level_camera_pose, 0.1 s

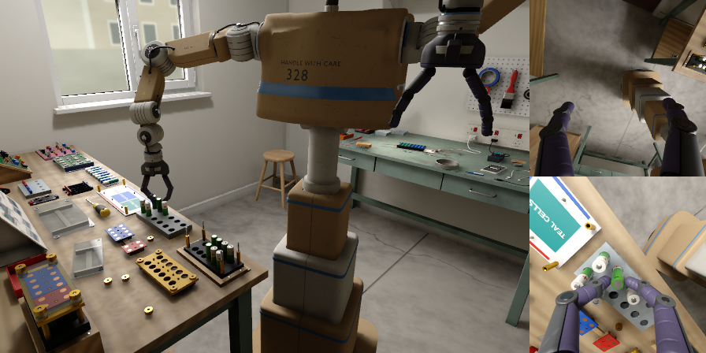R -375 504 1065, 0 100 0, 100 0 3, 19, tips 0 -18 146, 0 18 147. L 310 128 584, 0 100 0, -90 0 43, 126, tips 0 75 146, 0 -74 147. Base. Camera 1371, 0 36 93, 100 0 0
R406626516500600500600500503019t500500500i500500500 L577532396500600500410500543126t500500500i500500500 B500500500

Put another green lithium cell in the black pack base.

R406626516500600500600500503000t500505500i500494499
